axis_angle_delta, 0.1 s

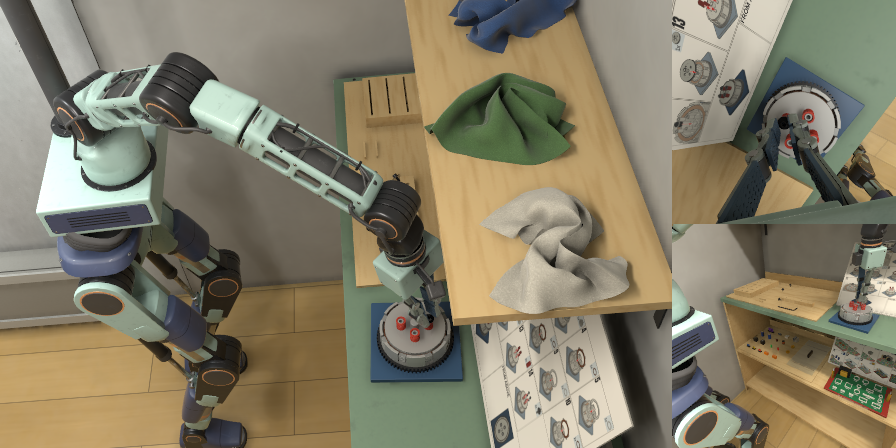R 579 -381 963, 17 0 -99, -77 -63 -13, 15. Base. Camera 476 -1106 2109, -2 63 -77, 99 -8 -9

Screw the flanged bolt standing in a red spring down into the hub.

position: 0.0 0.0 -0.1; rotation: -0.05 0.02 -1.00 0.4; gripper: 0.0
base: 0.0 0.0 0.0
